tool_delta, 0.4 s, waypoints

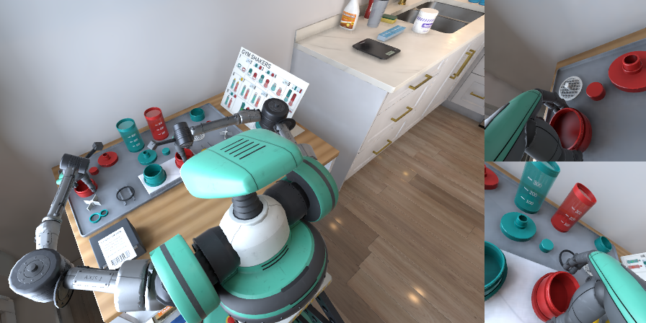R -252 726 672, 1 100 0, -38 0 92, 85, tips 15 -4 124, 23 96 126, 6 96 125, -10 41 64, -22 40 58. L -615 759 545, 0 100 1, 93 0 -38, 65, tips 15 -7 125, 24 -87 126, 6 -87 125, -9 -40 59, -21 -40 53. Base. Camera 786, -1 75 66, 100 2 0

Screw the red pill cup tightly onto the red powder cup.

R500499471500500500501t500500500i500500500m500500500r500499501l501500501 L500500500499500500486t502467495i499516499m500518497r499499498l500500500 B500501500
